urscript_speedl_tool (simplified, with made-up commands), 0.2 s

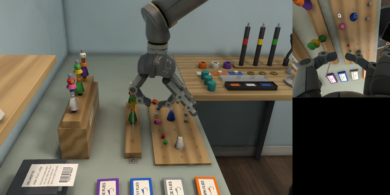R 37 428 784, -1 100 0, 97 1 -23, 21, tips 0 -23 158, 30 123 159, 0 21 160, -30 125 157. Camera 538, 1 45 89, 100 -2 0

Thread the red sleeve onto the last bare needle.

speedl(in_tool([-0.036, 0.111, 0.133, 0.00, 0.01, -0.85]), a=5)
rq_move(220)
set_thumb([0.000, 0.000, 0.000])
set_index([0.000, 0.000, 0.000])
set_middle([0.000, 0.000, 0.000])
set_ring([0.000, 0.000, 0.000])
